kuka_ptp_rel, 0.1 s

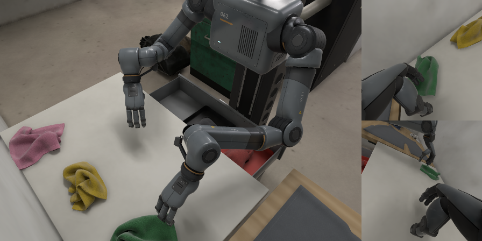R joints 17 31 -21 122 47 -83 -8, 517 -111 223, 0 0 -100, 61 79 0, 61, tips 17 8 124, 27 85 124, 6 86 125, -16 87 121. L joints 27 24 -17 95 14 -79 31, 659 228 205, 0 -1 -100, -100 -8 0, 59, tips 17 -9 124, 27 -84 125, 6 -85 125, -16 -86 121. Torso joints 637. Base. Camera 872 490 953, -46 -49 -74, -73 69 0

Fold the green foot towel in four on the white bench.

R: PTP_REL {A1 0.15, A2 -0.03, A3 0.05, A4 -0.31, A5 0.04, A6 0.00, A7 0.08}
R: GRIP(60.7)
L: PTP_REL {A1 0.07, A2 -0.10, A3 -0.12, A4 -0.24, A5 -0.09, A6 0.15, A7 0.07}
L: GRIP(60.7)
